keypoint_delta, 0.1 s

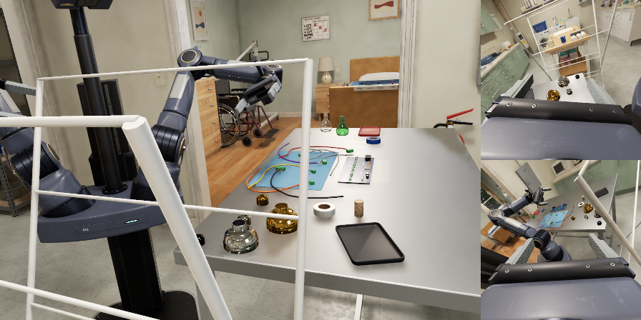R -528 96 887, 90 34 27, 11 43 -90, 110. L 26 173 1098, -34 22 -92, -83 38 40, 110. Camera 466, -3 30 95, 100 9 0

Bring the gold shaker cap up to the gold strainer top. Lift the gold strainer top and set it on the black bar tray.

R530526537499500501499500501 L519510481496508511493515500
